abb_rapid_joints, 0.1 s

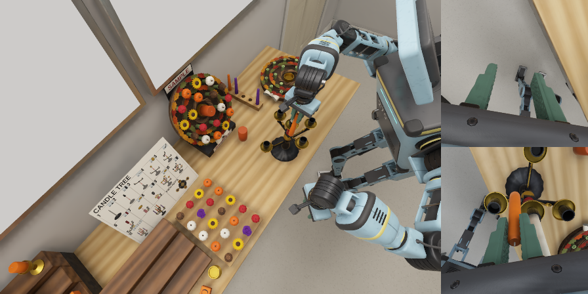R joints 144 -3 -94 56 -63 101 17, 523 43 369, 0 0 -100, 69 -72 0, 14. L joints 128 57 -84 92 -83 105 -137, 519 362 270, 0 0 -100, 10 -99 0, 44. Torso joints 415. Base. Camera 750 533 1113, 8 -46 -88, -99 3 -11
T_ROB_R: MoveAbsJ [144.3,-2.8,-94.3,56.1,-62.9,100.8,16.5], vmax, fine, tool0;
T_ROB_R: g_MoveTo 14.3;
T_ROB_L: MoveAbsJ [127.6,56.6,-84.3,91.9,-82.8,105.3,-137.4], vmax, fine, tool0;
T_ROB_L: g_MoveTo 44.5;
Set_torso [415.5];
Set_base [0.0,0.0,0.0];

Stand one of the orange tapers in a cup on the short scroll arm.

T_ROB_R: MoveAbsJ [145.3,-1.2,-92.6,60.2,-62.0,101.5,14.7], vmax, fine, tool0;
T_ROB_R: g_MoveTo 0.3;
T_ROB_L: MoveAbsJ [127.6,56.6,-84.3,91.8,-82.8,105.3,-137.5], vmax, fine, tool0;
Set_base [0.0,-0.1,0.0];
